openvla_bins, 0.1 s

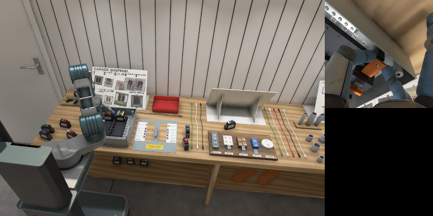R -449 35 1613, 15 74 66, 13 -67 73, 22, tips 0 -21 157, 107 0 150, 0 21 157, -107 0 150. Base. Camera 1939, 1 -76 -65

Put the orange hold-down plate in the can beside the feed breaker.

128 128 128 128 128 128 39 128 127 128 128 128 127 128 130 128 128 128 127 128 128 128
